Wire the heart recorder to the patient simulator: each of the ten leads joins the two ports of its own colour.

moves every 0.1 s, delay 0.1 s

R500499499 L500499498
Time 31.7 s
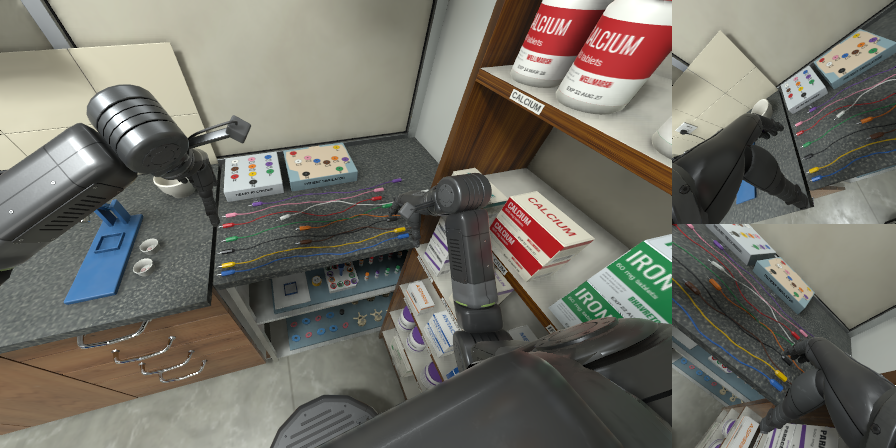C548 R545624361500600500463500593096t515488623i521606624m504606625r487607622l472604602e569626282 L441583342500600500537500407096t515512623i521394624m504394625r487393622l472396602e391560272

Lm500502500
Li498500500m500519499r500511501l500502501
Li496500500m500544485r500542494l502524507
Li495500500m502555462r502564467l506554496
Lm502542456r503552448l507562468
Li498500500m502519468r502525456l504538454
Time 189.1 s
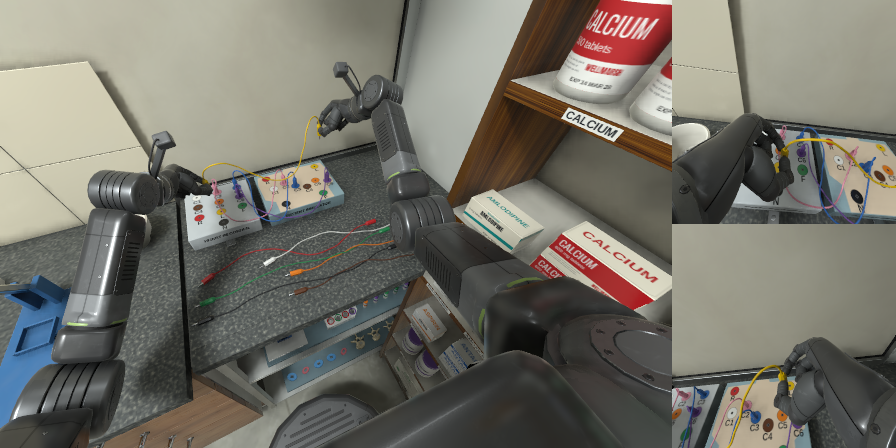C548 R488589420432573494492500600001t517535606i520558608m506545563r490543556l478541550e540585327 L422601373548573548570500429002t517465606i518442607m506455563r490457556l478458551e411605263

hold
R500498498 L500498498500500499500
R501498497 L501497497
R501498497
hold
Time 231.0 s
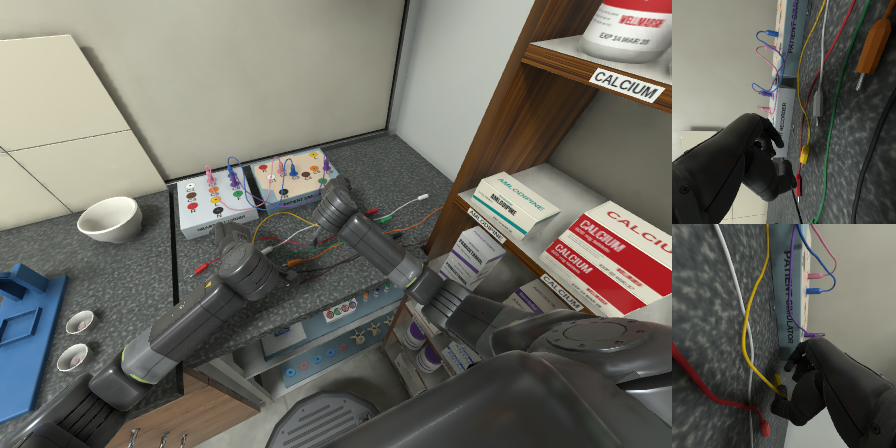C549 R510625383557567548440493580011t517528606i518566608m506543574r490541566l479539560e558618299 L436622336430571511500515401010t517471607i518435608m506456575r490460566l479461560e411610256

L501508501493499505500
L500505499497500503500
hold
hold
hold
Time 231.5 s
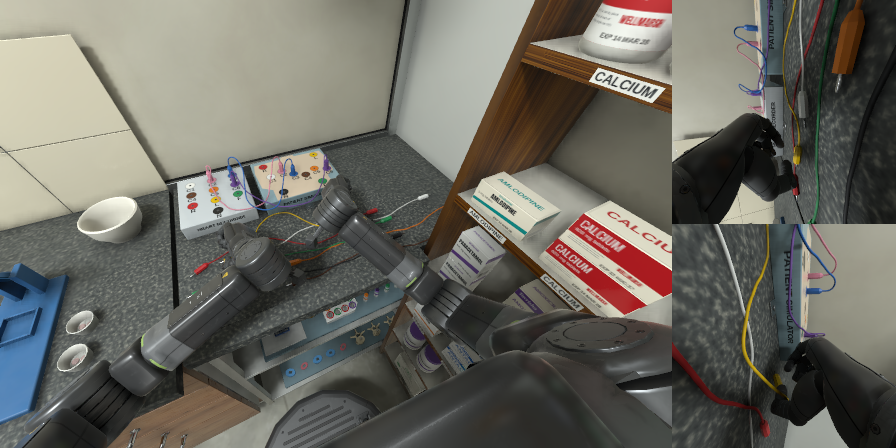C549 R510625383557567548440493580011t517528606i518566608m506543574r490541566l479539560e558618299 L436625337425567504501507400010t517471607i518435608m506456575r490460566l479461560e415609260

hold
hold
R499498499e491506492
Re481512484
Re475514479
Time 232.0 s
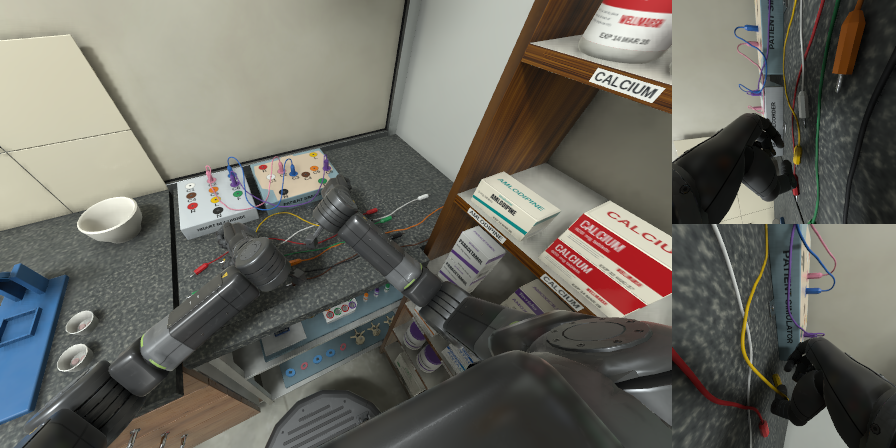C549 R510625383556567548440493580011t517528606i518566608m506543574r490541566l479539560e557619298 L436625337426567504501507400010t517471607i518435608m506456575r490460566l479461560e415609260

Re473512478
R500499499e474510479
Re484506487
hold
hold
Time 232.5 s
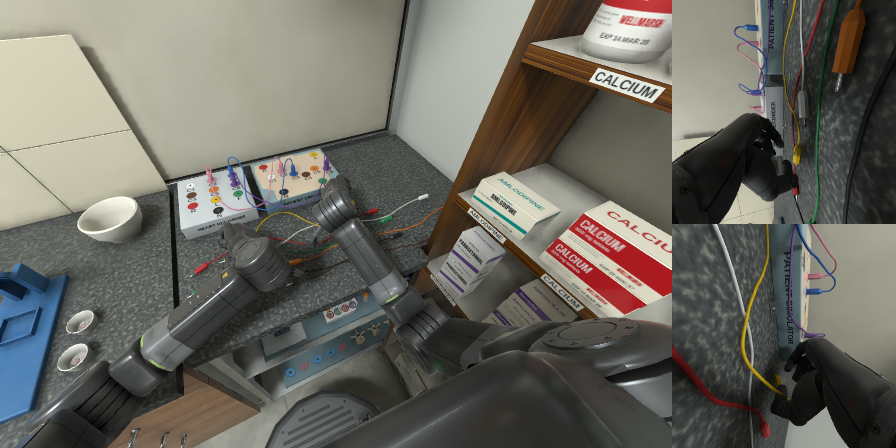C549 R510625383556567548440493580011t517528606i518566608m506543574r490541566l479539560e545625289 L436625337426567504501507400010t517471607i518435608m506456575r490460566l479461560e415609260

hold
L500500499500498500500
L500501499500496500500
L500503499500494500500
L499504499500492500500
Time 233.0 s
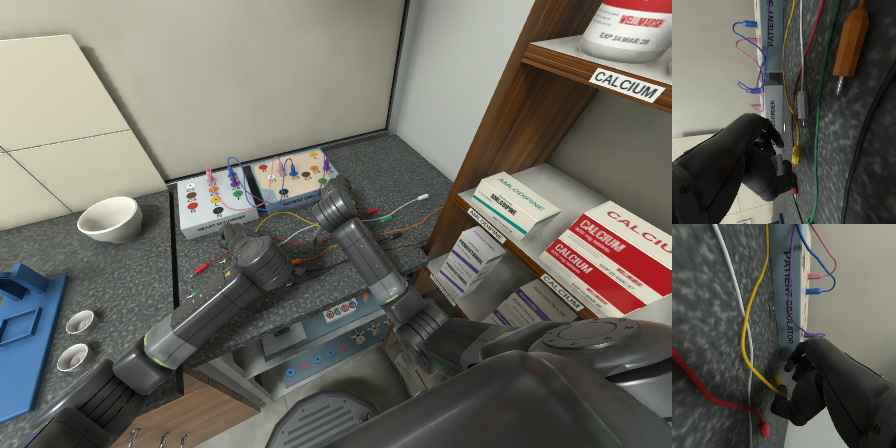C549 R510625383557567548440493580011t517528606i518566608m506543574r490541566l479539560e545625289 L436625337426567501505507400010t517471607i518435608m506456575r490460566l479461560e416610260

L499508499500493500500e507500504
L500510499500495500500t500498500i500503500
L500510499500497500500t500496500i500505500
L500508499
L500504499t500497500i501505500
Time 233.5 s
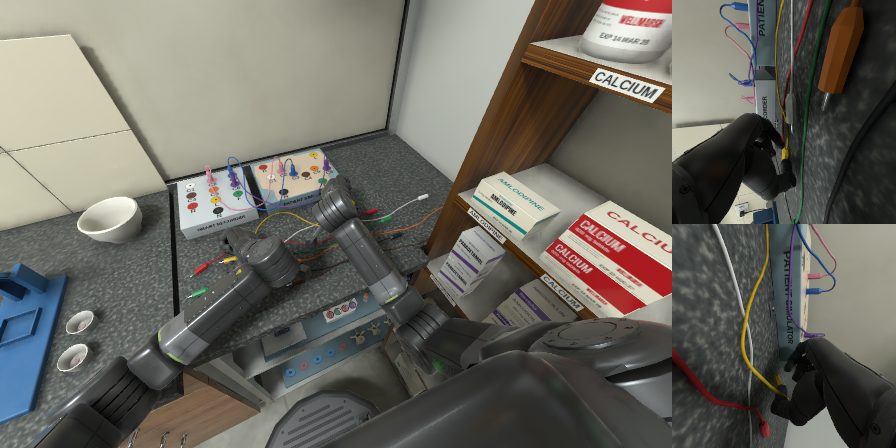C549 R510625383557567548440493580011t517528606i518566608m506543574r490541566l479539560e545625289 L436630336426567493515507401006t517468607i518438608m506456574r490460566l479461560e420610262

Li501505500
Lt501498500
R500499499 Lt501501500i500502499
Lt501498498i500504497m500500499r500500499l500500499
Lt502495496i501507495m500500497r500500497l500500497
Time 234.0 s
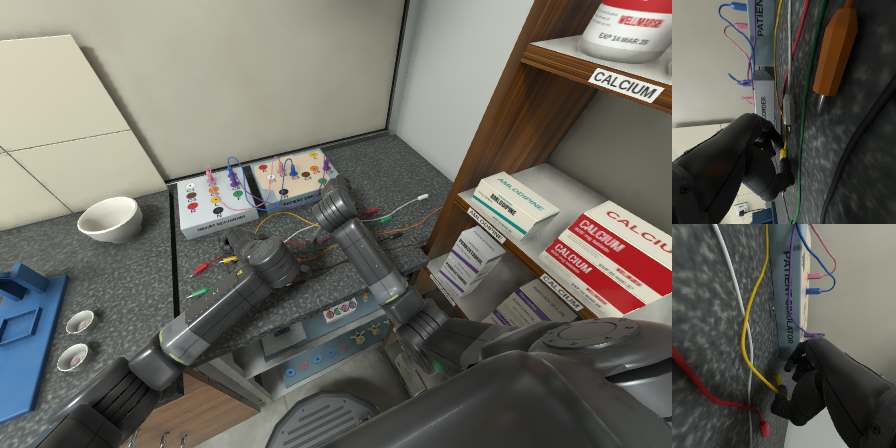C549 R510625383557567548440493580011t517528606i518566608m506543574r490541566l479539560e545625289 L436631337426567494515507401003t516467607i518441609m506456574r490460566l479461560e420611261

Lt502492496i502509495l501500497
Li501508496m500500497r500500497
Lt502491496i501509496m500500497r500500497l501499497
Lt502492496m500500497
Li502509496m500500497r500500497
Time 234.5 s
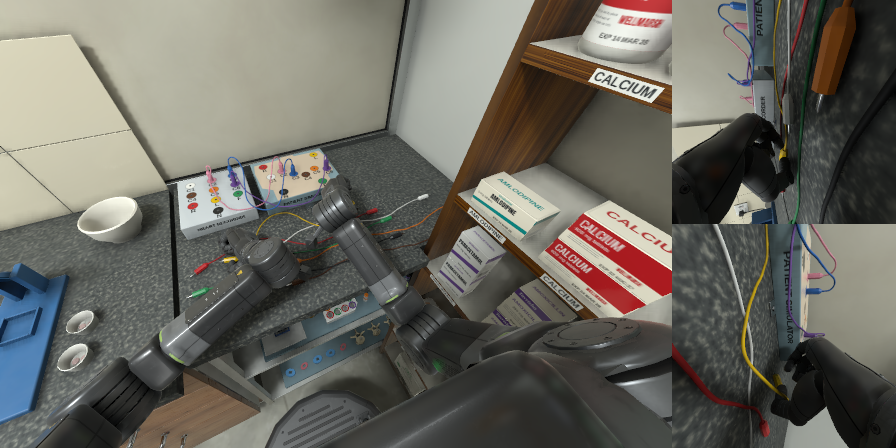C549 R510625383557567548440493580011t517528606i518566608m506543574r490541566l479539560e545625289 L436631337426567494515507401002t516466606i518442607m506456570r490460562l479461555e420611261

Lm500500497r500500497l500500498
L497497498501500499500
L494491496502500496500m500500497r500499497l500500498
L487486494505502493500t501493496i500507496m500500497l500499498
L481484492508504489500t501496498i500504498
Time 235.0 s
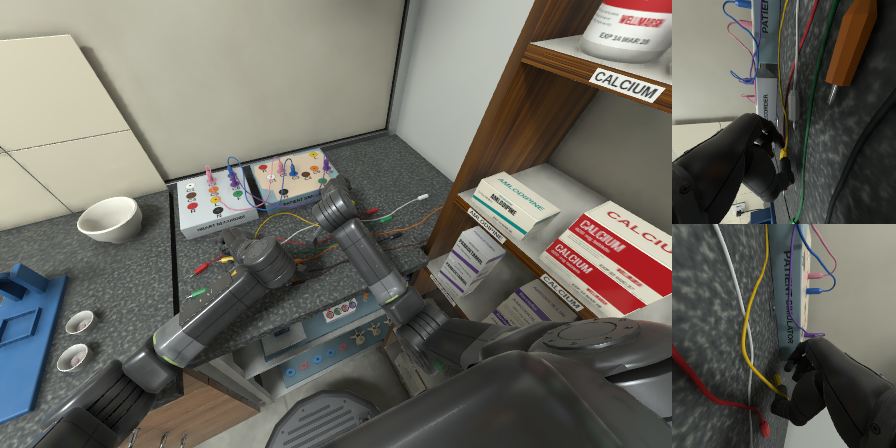C549 R510625383557567548440493580011t517528606i518566608m506543574r490541566l479539560e545625289 L435629336428570495515508401002t517466606i519443608m506456566r490460558l479460552e418611260

L477487491509506486500t501497498m500499498r499499499
L477489491510506485500r499498499l500499500
L479492493509504484500
L481493495509502483500i500503499e477499473
R499499499 L485493497508500483500e482498478
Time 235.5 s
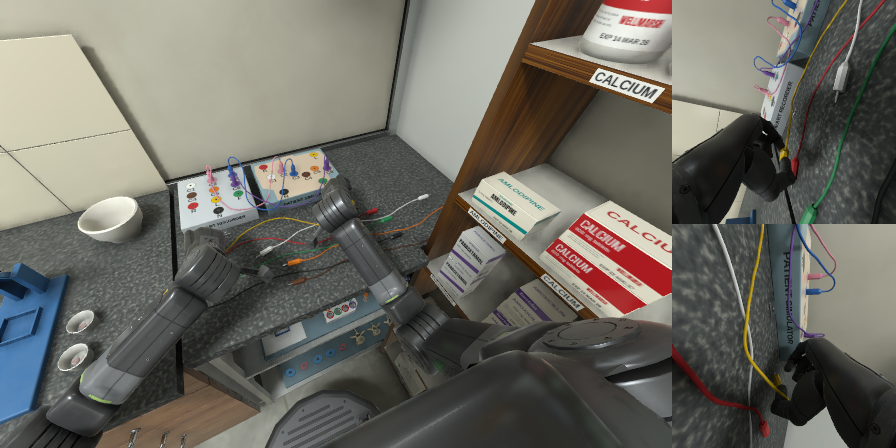C549 R510625383557567548440493580011t517528606i518566608m506543574r490541566l479539560e546625289 L425624333449585513510521403002t518466606i519443608m506455563r490458556l478459551e405612247

R496500498498500501500e500497505 L488493499508498483500
R491500497495499502500e501495510 L490493500507497483500
R488501496492498503500e501492516 L491494501507496483500
R483503495489498504500e498490518 L493494502506495483500
R480503494486498504500e494487520 L495493502506494483500
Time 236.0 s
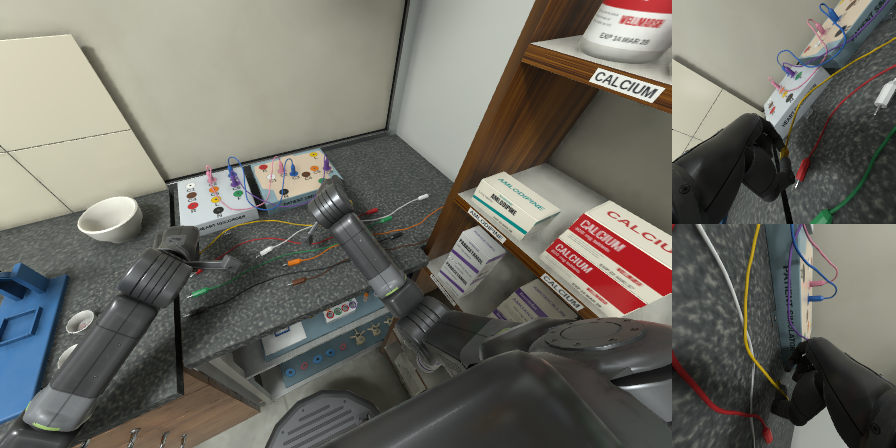C549 R506626382554572543439498579011t517528606i518566608m506543574r490541566l479539560e546623292 L420622334476594523522529407002t518466606i518442608m506455563r490457556l478458551e398612238

R481503493484498505500e493486521 L496493502506494484500
R486501494483499506500e496486521 L497492503507494484500
R492499495483499506500t499494500i499506500e499486521 L499491504506494483500
R495498495483499506500t499491502i499511500e501485520 L501490504506494483500
R496498495483499507500i498512500e502485519 L501490504505494483500
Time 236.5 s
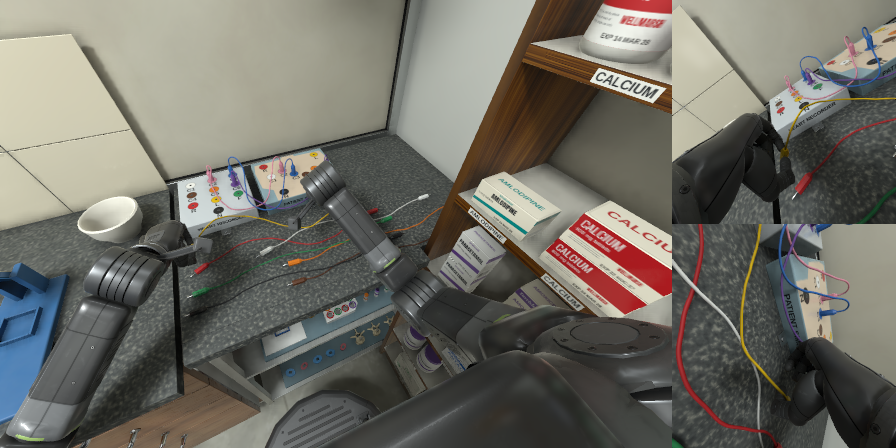C549 R498627378546586522436515576015t517525606i517568608m506543574r490541566l479539560e544616303 L419618336502595532541528413002t518466606i518442608m506455563r490457556l478458551e400614234

R496498495483499507500t500496500i499509500e502484518 L502489504505494484500
R499498487485499505500t500499499e504491510 L504489506504494483500
R505497472491498503500e509504496 L506489507504494483500
R508495469499498501500i500499500 L508490507503493483500
R507489480507498499500i501496500 L511489507502493483500
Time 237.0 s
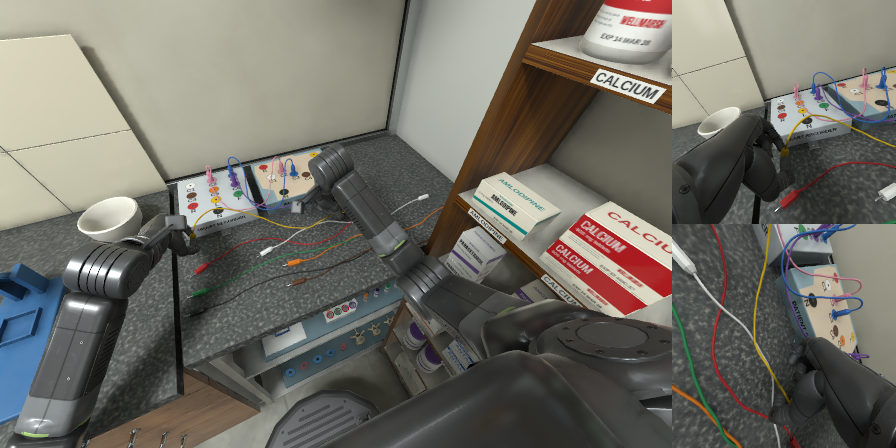C549 R498627369538593502433526569027t517519607i516579608m506543574r490541566l479539560e546612308 L422613339526588541558520421002t518466606i518442608m506455563r490457556l478458551e404617234

R505486493512499498500 L512490508501494483500
R503488500512499498500 L513492509501494483500t499497498m500500501
R502491502509499498500i500499500 L511495508501494485500
R501493501507500498500 L508497505501496488500
R501496500504500499500 L503499502501498493500
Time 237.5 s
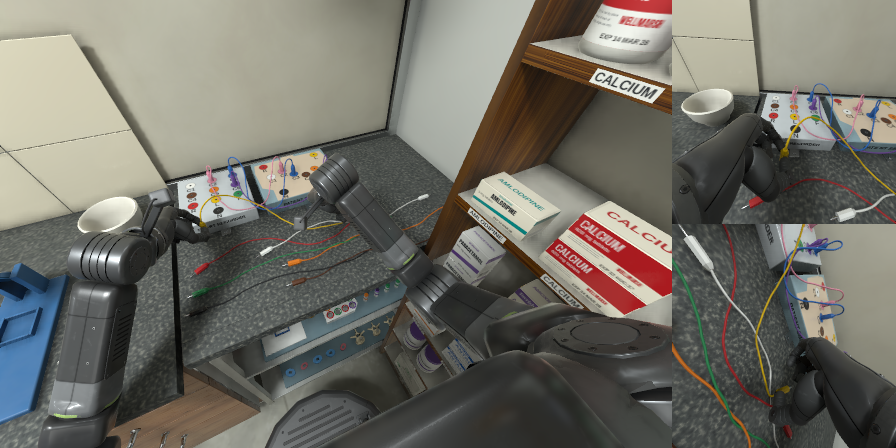C549 R500622368540590518432516572025t517519607i517575608m506543574r490541566l479539560e551615305 L428609344545577546569503428002t517466606i518442608m506455564r490457556l478458551e412619240

Ri500499500
hold
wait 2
R500498499 L501499499
hold
L502499499
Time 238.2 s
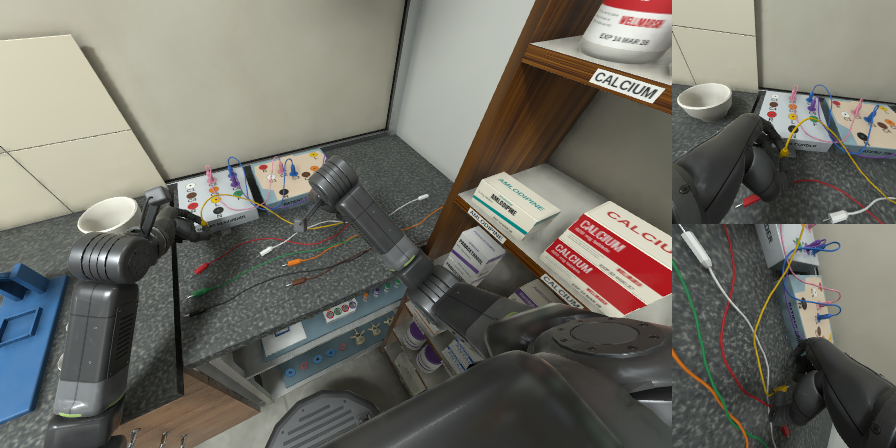C549 R500622368541589521432515572024t517519607i517574608m506543574r490541566l479539560e552615305 L429609345548574547570500429002t516466606i518442608m506455564r490457556l478458551e414620240

hold
hold
hold
Re496503496
Re486508490
Re478511484
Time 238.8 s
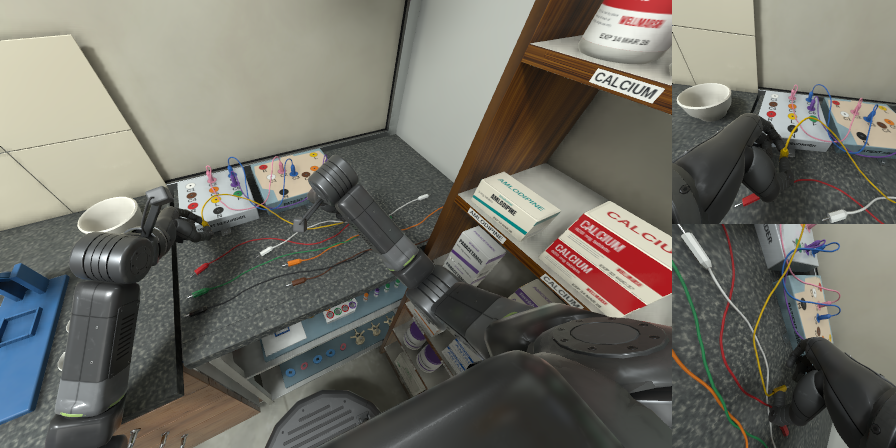C549 R500621368541589521432514572024t517519607i517574608m506543574r490541566l479539560e551615305 L429609345548574547570500429002t516466606i518442608m506455564r490457556l478458551e414620240

Re475511482
Re478508485
hold
hold
hold
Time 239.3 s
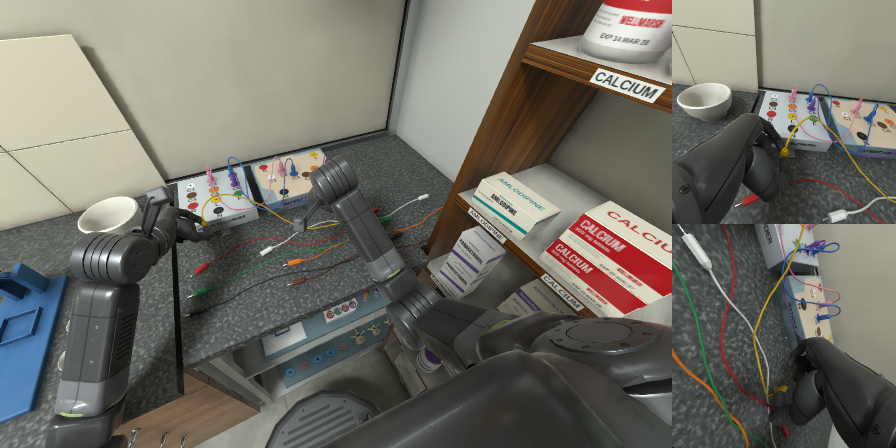C549 R500621368541589521432514572024t517519607i517574608m506543574r490541566l479539560e541619298 L429609345548574547570500429002t516466606i518442608m506455564r490457556l478458551e414620241

R504499502504499498500t500504500i500496500e510500502
R507499504508497496500i500495500e523498506
R512501509511495493500i500495500e533498507
R516502513514494492500i500497500e533499502
R519505515516494491500t500503500i500498500e532502496
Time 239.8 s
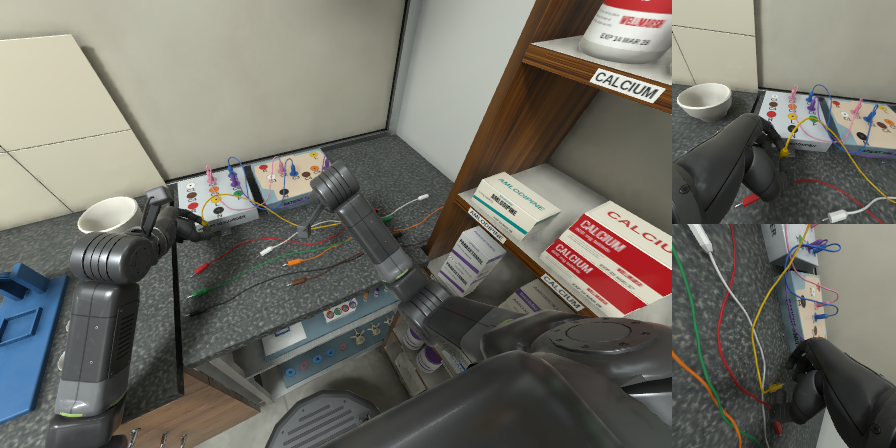C549 R502621370545584530430512571018t517523607i517570608m506543574r490541566l479539560e549619300 L429609345548574547570500429002t516466606i518442608m506455564r490457556l478458551e414620241

R518507514516494492500t500499500i500499500
R513509510512495493500t500501499i500497499m500500499r500500499l500500499 L500499499
R508508506508496495500t500501500i500499500m500501500r500499500l500499500
R504505503505498497500t500501500i500498500l500499500
R501502500502499499500t501501500i500501500l500500501
